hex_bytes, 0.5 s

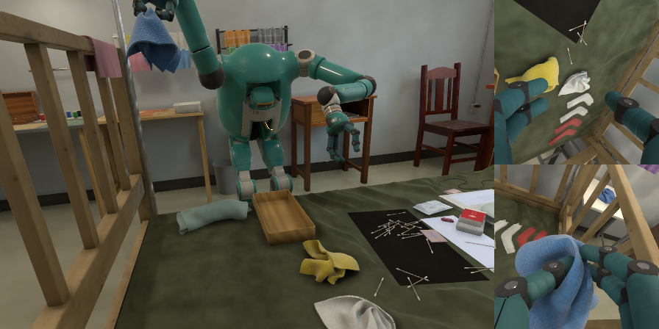R -232 -144 759, -13 52 -84, -87 -47 -16, 1, tips 0 -7 142, 12 11 145, -12 10 147. L 316 283 887, 13 74 -66, 47 -63 -62, 59, tips 0 39 146, 12 -37 147, -12 -38 147. Base. Camera 597, -2 32 95, 100 6 0

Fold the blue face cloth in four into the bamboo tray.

8AB6C67FD82A83784EFFF8008008008008008008008008006BE851727905AE48A1AF78007A47F480084D7FA8008537FA800800800
